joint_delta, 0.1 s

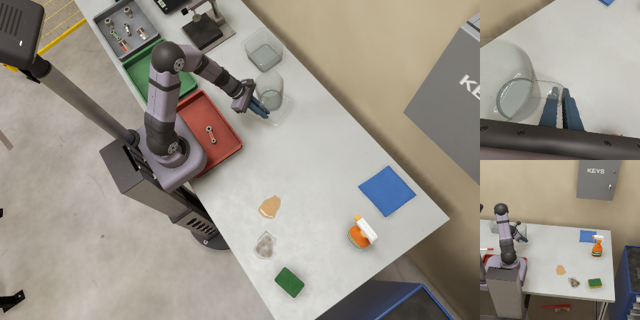R joints -19 28 131 -77 33 144, 452 -16 91, 35 -44 -83, -81 -59 -3, 10. Torso joints 907. Camera 169 -590 1292, 6 36 -93, 82 -55 -16

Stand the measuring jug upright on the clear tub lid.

R501495509478496526490
